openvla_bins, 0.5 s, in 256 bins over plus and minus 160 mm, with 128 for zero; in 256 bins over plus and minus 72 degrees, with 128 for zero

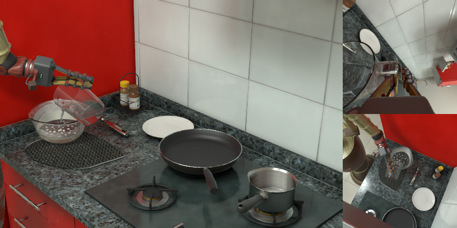R -283 -111 1800, 97 21 10, 23 -73 -64, 8. Camera 898, 0 -91 -41

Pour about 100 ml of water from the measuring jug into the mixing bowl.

126 126 130 126 128 127 0
